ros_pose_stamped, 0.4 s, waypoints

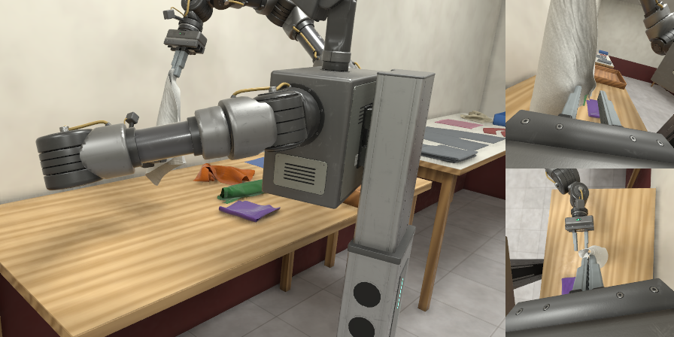R 520 -25 1222, 0 47 -88, 100 0 0, 2. L 476 39 1026, -16 -98 -7, -99 16 0, 31. Base. Camera -280 1061 1346, 42 -86 -28, -89 -46 7
right_pose: {position: {x: 0.5198, y: -0.0249, z: 1.2225}, orientation: {x: -0.686, y: -0.686, z: -0.171, w: 0.170}}
right_gripper: {position: 0.0018}
left_pose: {position: {x: 0.4758, y: 0.0395, z: 1.0257}, orientation: {x: 0.472, y: -0.558, z: 0.441, w: 0.521}}
left_gripper: {position: 0.0313}
base: {forward: 0.0000, left: 0.0000, turn_left: 0.000}

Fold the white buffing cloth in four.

right_pose: {position: {x: 0.5198, y: -0.0247, z: 1.2226}, orientation: {x: -0.686, y: -0.686, z: -0.171, w: 0.170}}
right_gripper: {position: 0.0003}
left_pose: {position: {x: 0.4755, y: 0.0379, z: 1.0263}, orientation: {x: 0.473, y: -0.558, z: 0.442, w: 0.519}}
